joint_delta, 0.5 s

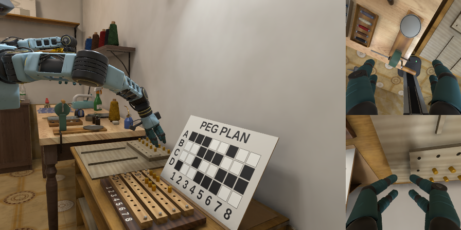R joints 102 82 -120 100 -116 57 152, 500 -497 105, 36 -24 -90, 55 83 -1, 23, tips 19 -19 131, 19 20 131, -19 19 131, -19 -20 131. L joints 117 31 -97 88 -67 97 -32, 480 111 340, 0 0 -100, 0 -100 0, 112, tips 19 66 131, 19 -66 131, -19 -66 131, -19 66 131. Torso joints 664. Base. Camera -326 -1101 383, 83 54 -15, 55 -84 4

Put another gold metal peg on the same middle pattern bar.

R469310479356588406426499t500500500i500501500m500500500r500500500 L502499501500502502501500 T499 B500500500
